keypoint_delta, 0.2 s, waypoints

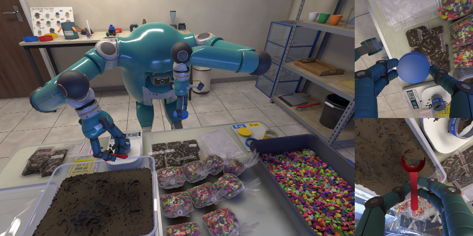R -195 415 412, 29 95 -10, 46 -5 89, 8, tips 0 -13 144, 12 13 147, -12 12 146. L 13 404 634, 0 100 0, -15 0 -99, 53, tips 0 35 146, 12 -35 146, -12 -35 147. Base. Camera 576, 0 56 83, 100 1 0

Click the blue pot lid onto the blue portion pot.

R502500550515497507508497492t500522488i500482492m500478489 L500500500502500514498500485t500485497i500512498m500511498 B500500500
